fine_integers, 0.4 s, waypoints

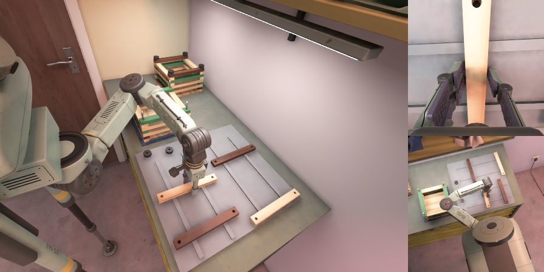R 563 -116 32, -1 0 -100, -6 -100 0, 38. Base. Camera 357 -448 674, 41 59 -69, 87 -49 10
56278,-11566,3187,-31373,898,83,3791,0,0,0

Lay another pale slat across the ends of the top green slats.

56309,-11573,3082,-31376,891,62,1987,-12,-11,1
